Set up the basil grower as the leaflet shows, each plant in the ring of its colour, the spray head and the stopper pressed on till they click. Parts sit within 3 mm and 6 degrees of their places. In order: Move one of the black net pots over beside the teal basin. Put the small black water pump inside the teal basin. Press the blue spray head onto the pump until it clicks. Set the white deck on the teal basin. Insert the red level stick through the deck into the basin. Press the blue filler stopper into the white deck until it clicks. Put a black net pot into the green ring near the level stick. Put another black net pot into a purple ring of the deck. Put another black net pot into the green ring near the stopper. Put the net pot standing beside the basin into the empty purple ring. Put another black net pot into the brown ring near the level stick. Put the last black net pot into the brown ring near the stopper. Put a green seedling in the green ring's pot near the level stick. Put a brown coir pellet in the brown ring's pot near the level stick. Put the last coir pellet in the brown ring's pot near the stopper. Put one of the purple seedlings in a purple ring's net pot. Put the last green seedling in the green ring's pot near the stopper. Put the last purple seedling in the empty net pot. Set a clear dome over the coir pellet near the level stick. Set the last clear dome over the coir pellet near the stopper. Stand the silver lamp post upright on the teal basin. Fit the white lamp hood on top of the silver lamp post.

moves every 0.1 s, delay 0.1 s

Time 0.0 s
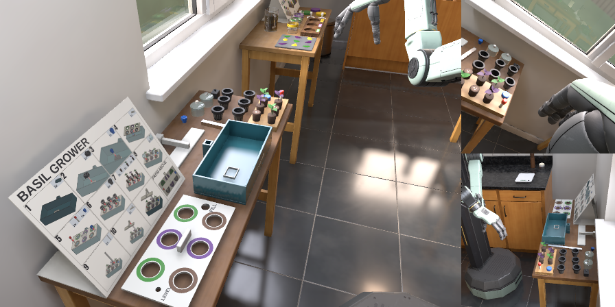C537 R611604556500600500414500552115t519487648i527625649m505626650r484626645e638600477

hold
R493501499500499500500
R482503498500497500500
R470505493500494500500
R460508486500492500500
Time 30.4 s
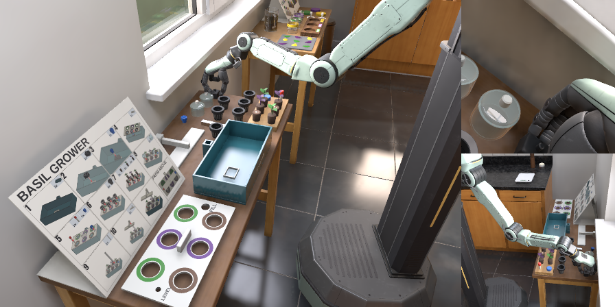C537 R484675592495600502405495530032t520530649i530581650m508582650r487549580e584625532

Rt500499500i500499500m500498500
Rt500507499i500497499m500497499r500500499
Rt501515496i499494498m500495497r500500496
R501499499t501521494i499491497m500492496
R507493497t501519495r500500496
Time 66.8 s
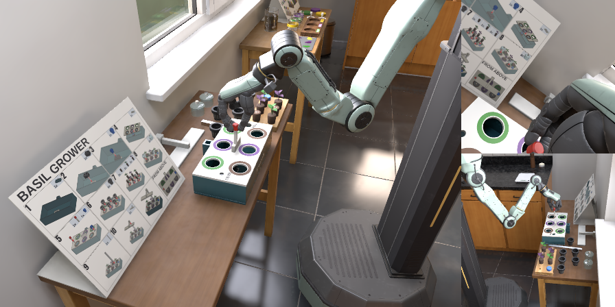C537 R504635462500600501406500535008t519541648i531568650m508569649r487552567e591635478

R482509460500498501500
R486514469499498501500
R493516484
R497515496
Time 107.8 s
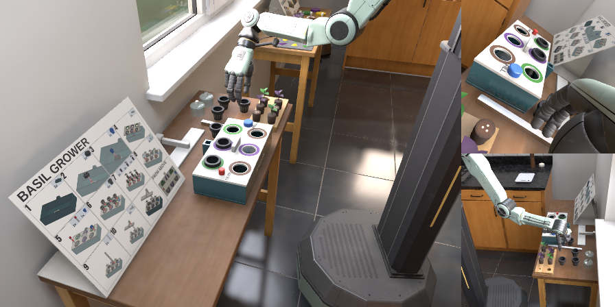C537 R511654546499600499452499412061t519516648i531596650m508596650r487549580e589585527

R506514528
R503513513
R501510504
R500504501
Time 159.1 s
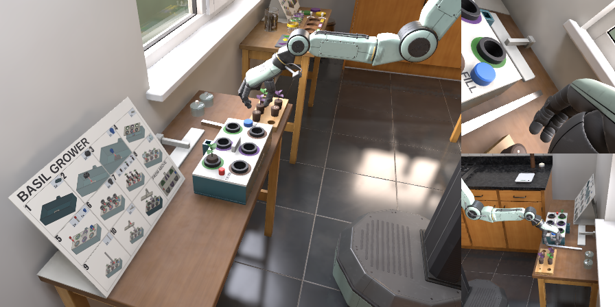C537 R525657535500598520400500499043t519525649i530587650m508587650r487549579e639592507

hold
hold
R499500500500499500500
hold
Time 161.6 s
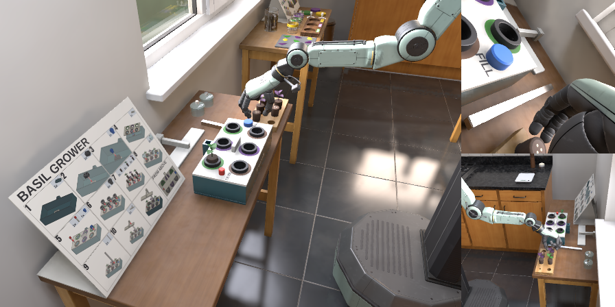C537 R525667534500598521400500499041t519526649i530586650m508586650r487549579e637591507

Rt500505500i500495500m500495500
Rt500505500i500495500m500495500
Rt500505500i500495500m500495500
Rt500501500i500499500m500499500
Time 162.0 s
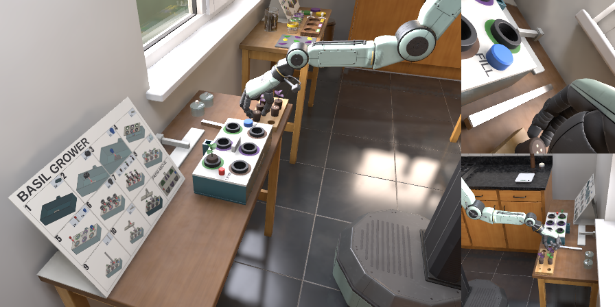C537 R525667535500598521400500499027t520532649i531579650m508579650r487549579e637591507

Rt500505498i500498499m500499499
Rt501509498i500497499m500497499r500500497
R500498501t501511497i499495499m500496498
R500489501m499495498r500500496
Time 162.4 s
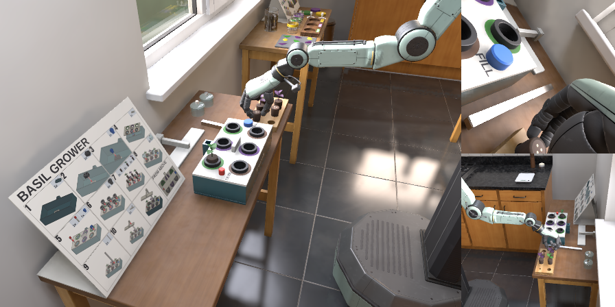C537 R525667535500598521400500499025t520534649i531578650m508579650r487549578e637591507

R500478499500499500500i499494499m499494498r500500497
R500465494500493500500r500500497
R498457488500487500500r500500497
R496458478500484499500t500510498r500501497
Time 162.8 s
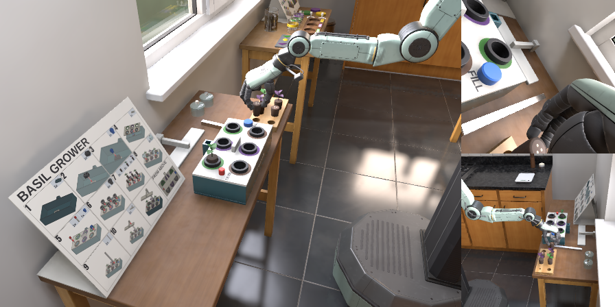C537 R525655533498598521400499491024t520534648i531577650m508578650r487549574e639592507

R494464467499483499500
R492472458499482499500r500501497
R491479453500482499500
R491485450499482500500r500501497
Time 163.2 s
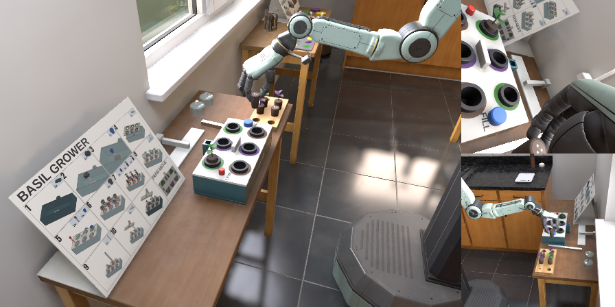C537 R522640517493598520406500465024t519534649i531577650m508578650r487550570e638592506

R490490450499481500500
R490494449499481499500
R490497448499482499500
R490499448499482500500r500501499
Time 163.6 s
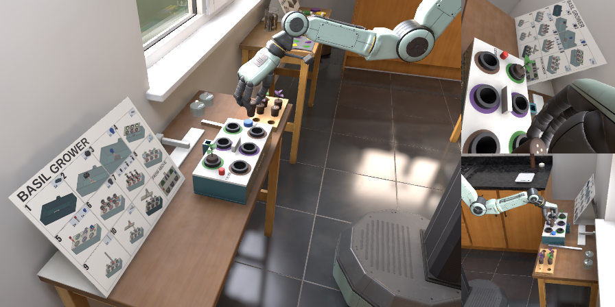C537 R517636495488598517420501441024t519534649i531577650m508578650r487551568e632589502

R490499449499482500500
R491500449499482500500
R490501449499482500500
R490503449499482500500
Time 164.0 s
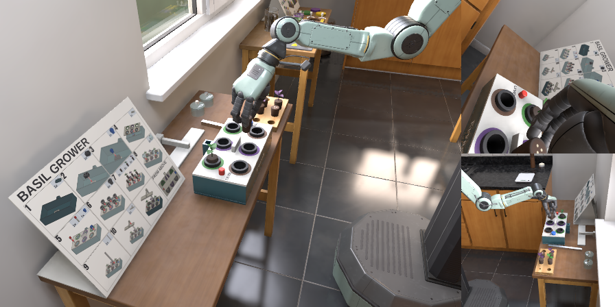C537 R513636474484598514436501423024t519534649i531577650m508578650r487552567e624585496

R490504450499482501500
R492507455499484501500
R493510463499486500500
R496512478499491500500
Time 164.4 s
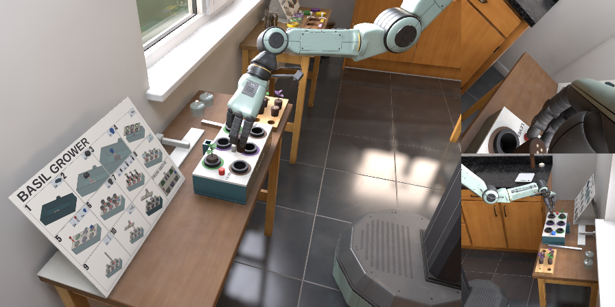C537 R508639451481598509461501408024t519534649i531577650m508578650r487552567e613578489

R498513491499495500500
R500508498
R500502500
hold
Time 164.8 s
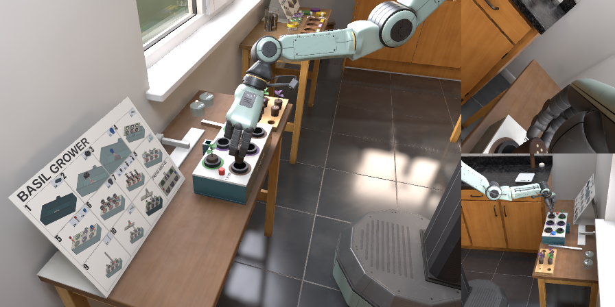C537 R507643446480598507468500405024t519534649i531577650m508578650r487552567e608573487

R501500500
hold
R500502500
R500509501498501498500
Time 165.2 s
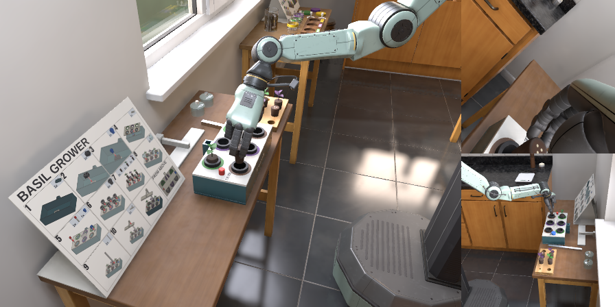C537 R508643446480598507468500405024t519534649i531577650m508578650r487552567e608573487

R500516501497502496500
R499519500498502497500
R499520500
R500515500
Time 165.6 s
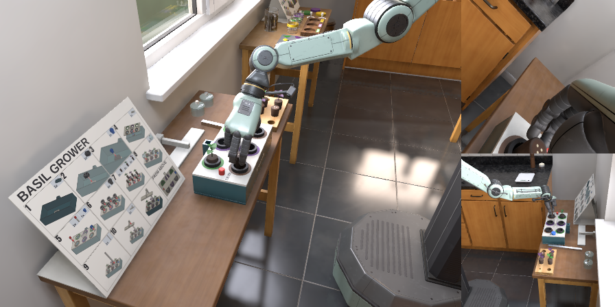C537 R508650446485599504466499406024t519534649i531577650m508578650r487552567e604570487

R501509500
hold
R500501501
hold
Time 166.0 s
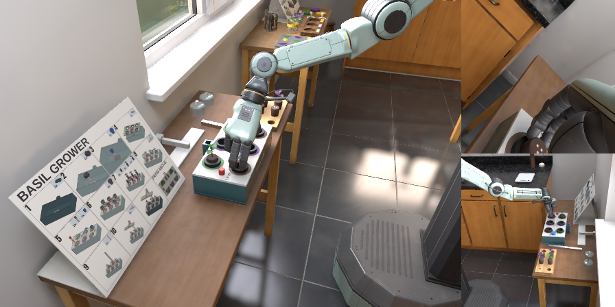C537 R508654446484599504466498406024t519534649i531577650m508578650r487552567e602568487

hold
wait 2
Rt500505499i499497499m500498499
Rt500499500i500499500m500499500
Ri500501500m500501500
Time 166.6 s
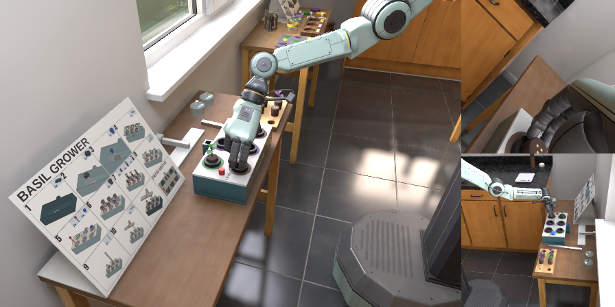C537 R508654446484599504466498406024t519534649i531577650m508578650r487552567e602568487

hold
Rt500500499i500502500m500501500
Rt500499500m500502500
R500500500t500495500i500505500m500505500r500500501
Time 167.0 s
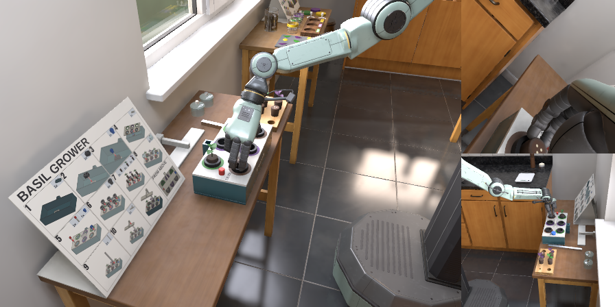C537 R508654446484599504466498406027t519532648i531579650m508579650r487552567e602568487

Rt500492500i500508500m500508500r500498506
Rt500494500m500506500r500497508
Rr500497508
Rr500499506
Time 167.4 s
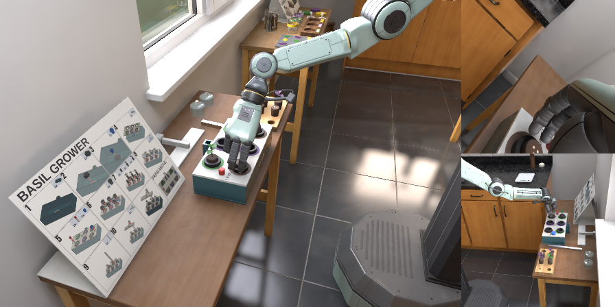C537 R508654446484599504466498406042t519525649i531586650m508587650r487549574e602568487

Rr500500504
R500494500r500500503
R501484501
R505480512501498499500
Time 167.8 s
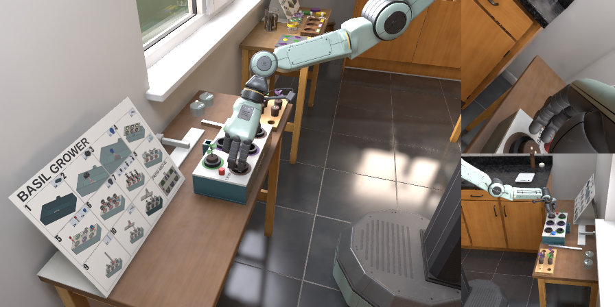C537 R508652446484599504466498406043t519525649i531587650m508587650r487548579e603568487

R511483530503494498500
R515489544504491498500
R518495549504490497500
R518499550504490497500
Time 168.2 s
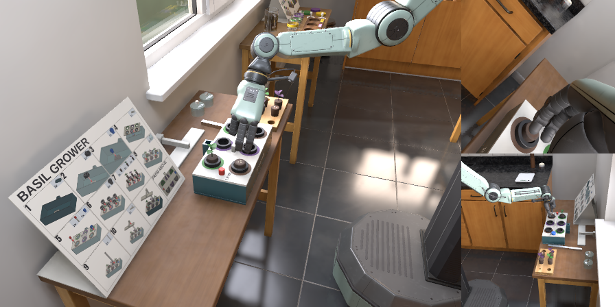C537 R512646458485599507473502404043t519525649i531587650m508587650r487548579e608574492

R518500550504490497500
R519502550504490496500
R518502550504490496500
R518502550504490497500
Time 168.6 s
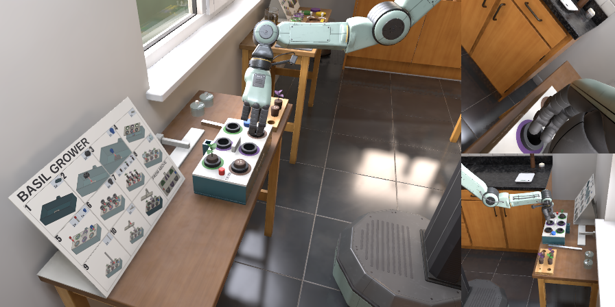C537 R521645483488599510490509401043t519525649i531587650m508587650r487548579e611577501

R518503551504489497500
R518503550505489497500
R518503550505490497500
R518504550505490496500
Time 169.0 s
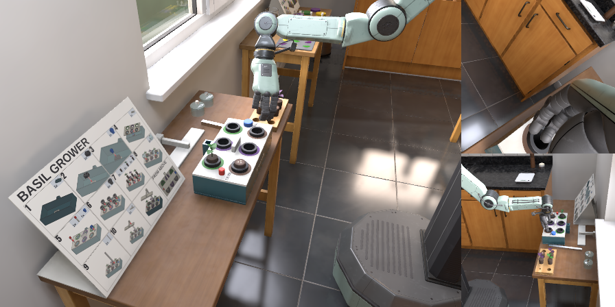C537 R529647505489598514507515401043t519525649i531587650m508587650r487548579e612577509

R518505549504490496500
R518506549504490497500
R519508550505490497500
R517509546505490497500
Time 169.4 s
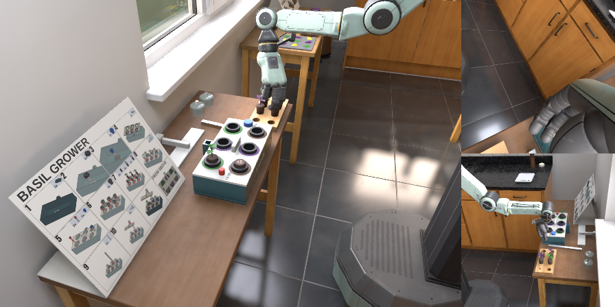C537 R538649527490598518522520405043t519525649i531587650m508587650r487548579e612575518

R515511540504491497500
R511513529503494498500
R506514515502496499500
R502510506
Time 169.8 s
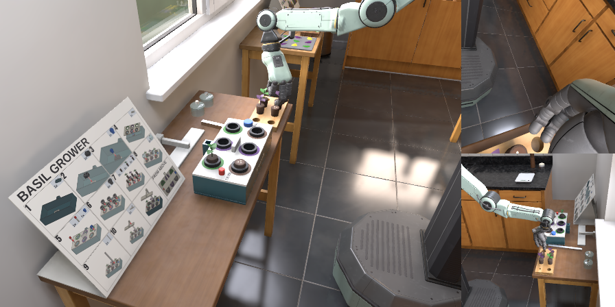C537 R543654543491597522534523409043t519525649i531587650m508587650r487548579e611572524

hold
R500501500
hold
hold
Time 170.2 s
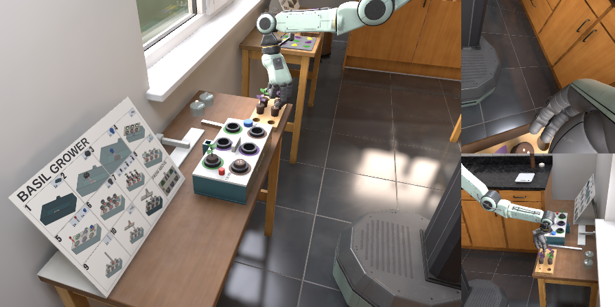C537 R544656544491597522535524409043t519525649i531587650m508587650r487548579e610571525

R499508499
R499517499
R499520500
R499520500
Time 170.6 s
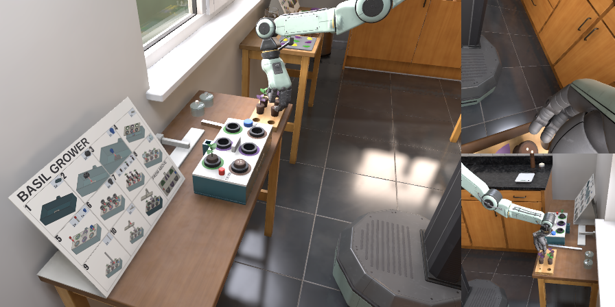C537 R543660543491597522535524409043t519525649i531587650m508587650r487548579e608569526

R499516500500500500500
R500509500
R500504500
hold
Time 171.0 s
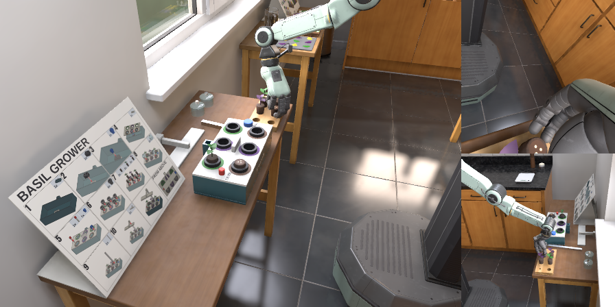C537 R543667543492597523535524409043t519525649i531587650m508587650r487548579e601560529

hold
hold
Rt500503500i500495500m501497500
Rt500505500i500493500m501495500
Rm500495500
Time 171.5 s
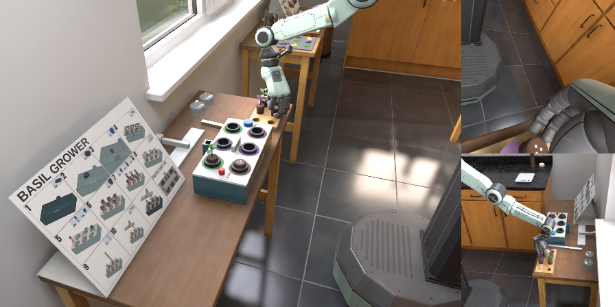C537 R543668543491597522535524409043t519525649i531587650m508587650r487548579e600559529

Rt500504500i500493500m500495500
Rt500504500i500493500m500495500
Rt500504500i500493500m500495500
Rt500499500i500498499m500495500
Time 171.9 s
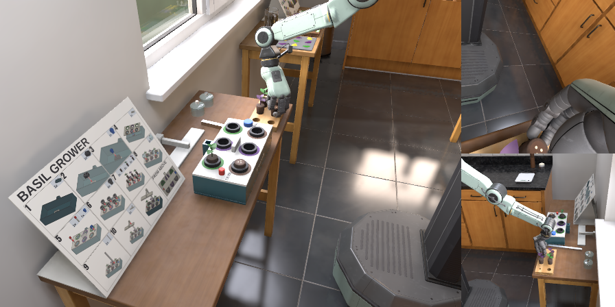C537 R543668543491597522535524409029t519531649i531577651m508580650r487548579e600559529

Rt500502500i499496499m500499500
Rt501507499i499495499m500498499r500500499
Rt501510498i499495499r500500496
R499497500
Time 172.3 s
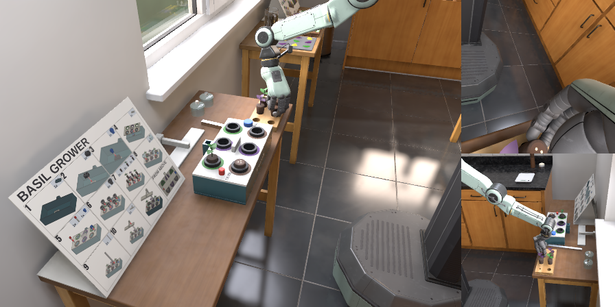C537 R543668543491597522535524409027t519531649i531575651m508578650r487548579e600559529

R499492500m500497498r500500496
R500488500i499494498r500500497
R500485498t501508498m500496498r500500497
R497480490t501509498i499493498r500501497
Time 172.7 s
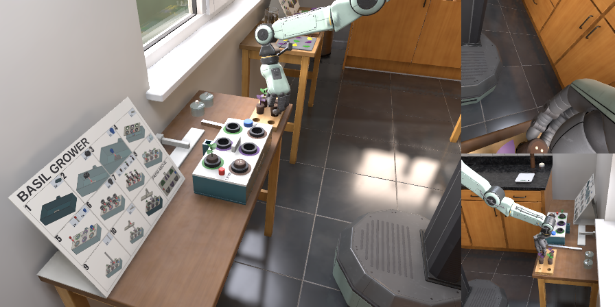C537 R543664543491597522535524409025t519532649i531575651m508578649r487548574e604565527

R493476481500502500500t501510498r500501497
R489475472501503500500r500501497
R486477464500504499500r500501497
R484479459500504499500
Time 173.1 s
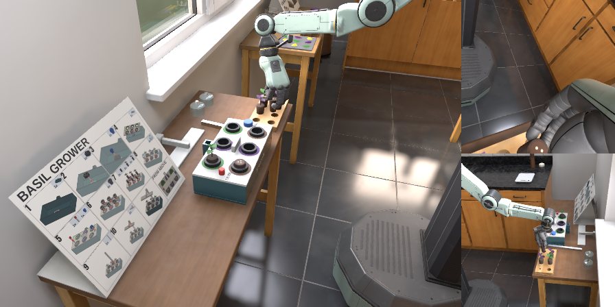C537 R540654536491597523533525409025t519532649i531575650m509578649r487549571e609571521

R483481457500504500500
R483483457500504500500r500502499
R483484457499504500500
R482485456499504500500
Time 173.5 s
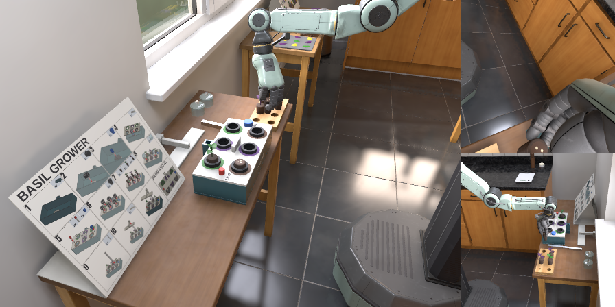C537 R533646517494597524527525407025t519532649i531575650m509578649r487551568e607571513

R483487456499504500500
R484491460499503501500
R486498465500503501500
R490504476
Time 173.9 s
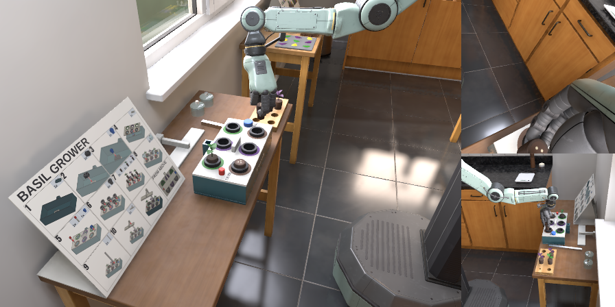C537 R526640500495597524522524405025t519532649i531575650m509578649r487552568e602568505

R496509489499501500500
R499509498
hold
hold
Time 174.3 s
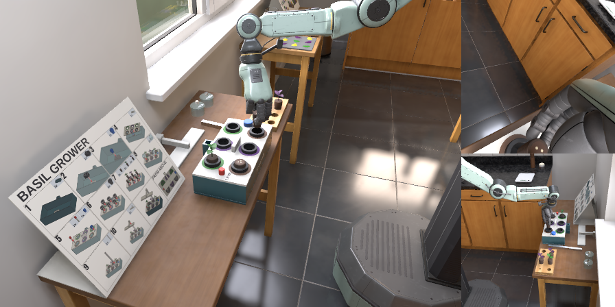C537 R523643491496597524519524405025t519532649i531575650m509578649r487552568e598564502

hold
R501501499500501501500
R501507498500503501500
R501514498500505501500
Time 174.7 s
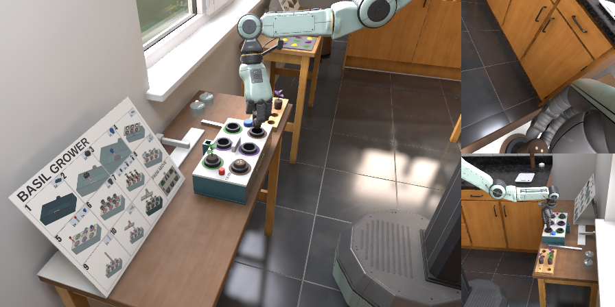C537 R523644491495597524519524405025t519532649i531575650m509578649r487552568e599565502

R500517499
R500517500
R500513500
R501508500
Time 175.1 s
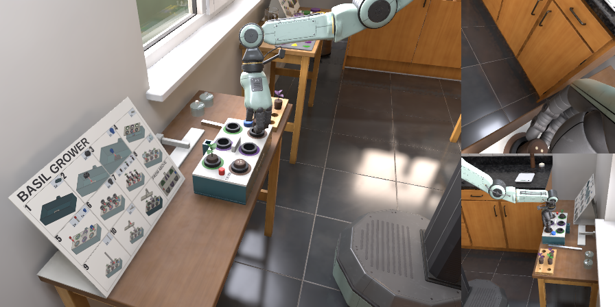C537 R523651491495597524514524404025t519532649i531575650m509578649r487552568e599565502

R500504500
hold
hold
R500500500
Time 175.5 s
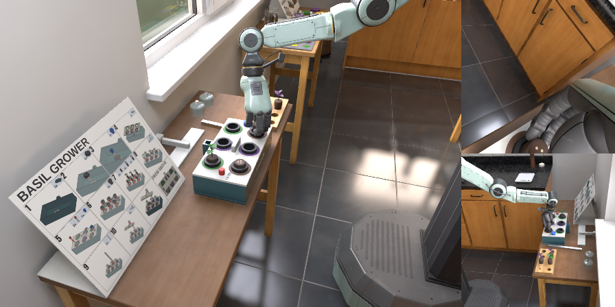C537 R523653491495597524514524404025t519532649i531575650m509578649r487552568e598564502

hold
Rt501505499i499497499m500498500
Rt500501500i500499500m500499500
Rt500499500i500501500m500501500
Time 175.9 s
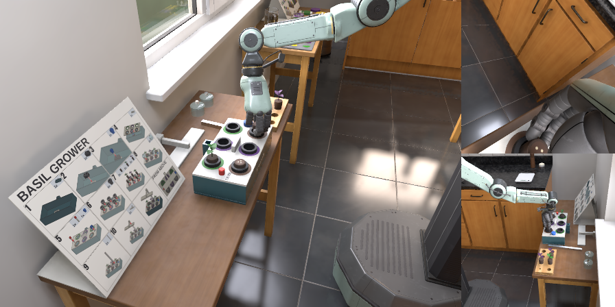C537 R523653491495597524514524404025t519532649i531575650m509578649r487552568e598564502

hold
Rt500499500i500502500m500502500
hold
Rt500495500i500506500m500505500r500500501
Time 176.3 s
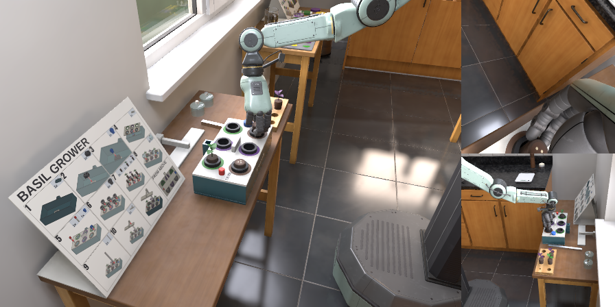C537 R523653491495597524514524404028t519530649i531576650m509579650r487552568e598564502

Rt500492500i500514500m500508500r500498505
Rt501491500i500519499m500510500r500497508
Rt501495500i499518499r500497508
Rt501499500i500505500r500499506
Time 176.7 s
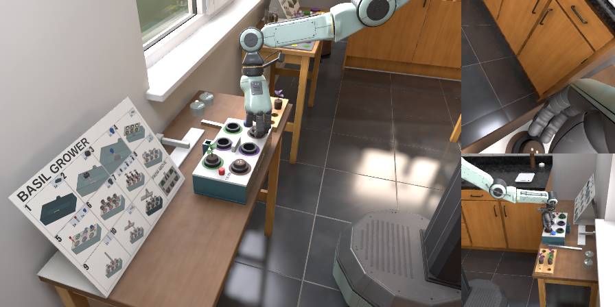C537 R523653491495597524514524404045t519523649i531588650m509587650r487550572e598564502

Ri500497501r500500504
R500496500
R500488500
R503480500
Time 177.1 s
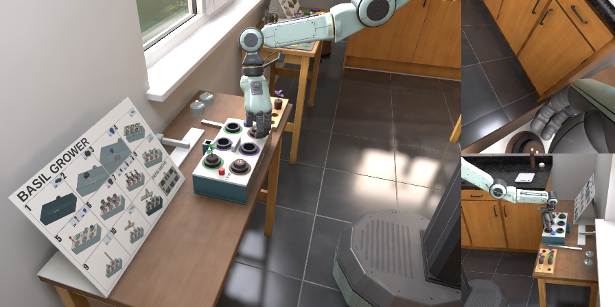C537 R523652490495597524514524404050t520522649i531592650m509591650r487549579e598564502

R507474500i500499500
R513475501
R520483502
R521493502
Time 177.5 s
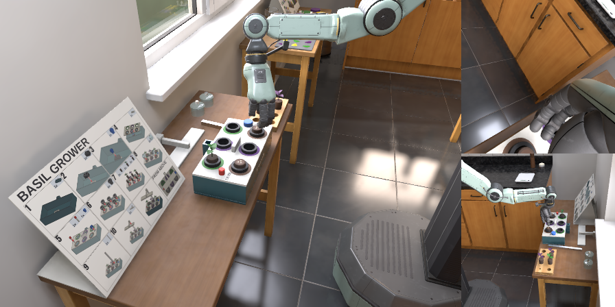C537 R526642491495597524514524404049t520522649i531591650m509591650r487549579e605571502

R515501501
R508503500
R503502500
R500501500500500500500
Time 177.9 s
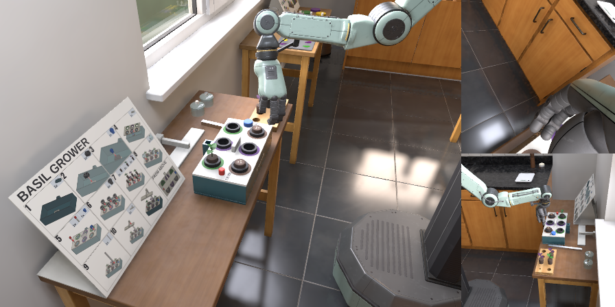C537 R533641491495597524514524404049t520522649i531590650m509591650r487549579e612577502

hold
hold
B503500500
B513500499
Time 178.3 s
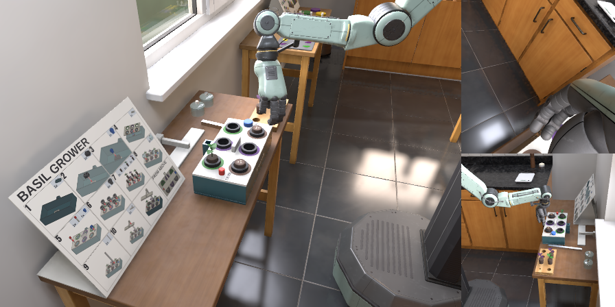C537 R533641491495597524514524404049t520522649i531590650m509591650r487549579e612577502

B526500498
R497502501 B538500498
B545500497
B545500497
